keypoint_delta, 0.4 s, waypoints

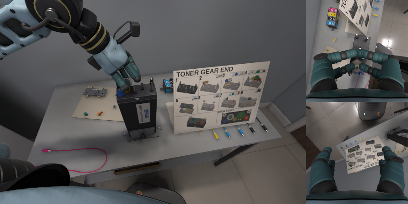R 319 103 162, 0 100 0, -97 0 25, 112, tips 19 -66 131, 19 66 131, -19 66 131, -19 -66 131. L -54 264 288, 44 88 16, 34 0 -94, 0, tips 19 6 109, 19 -7 109, -19 -12 110, -19 12 110. Base. Camera 599, 0 79 61, 100 0 0

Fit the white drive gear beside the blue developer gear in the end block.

R500500500500500500500500500 L500511500t500499499i500503499m500504498r500496498 B500500500
